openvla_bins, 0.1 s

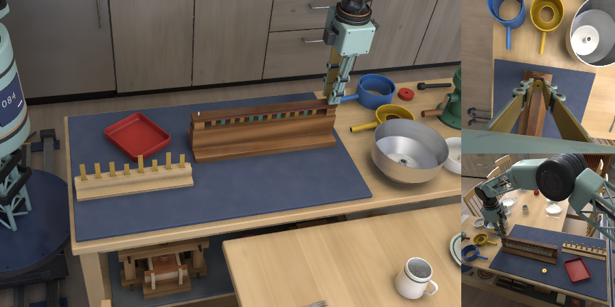R 286 -171 1523, -7 72 69, 25 69 -68, 27. Base. Camera 1081, 8 -72 -69

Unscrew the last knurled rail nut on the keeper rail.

128 128 128 130 106 106 0 128 128 128
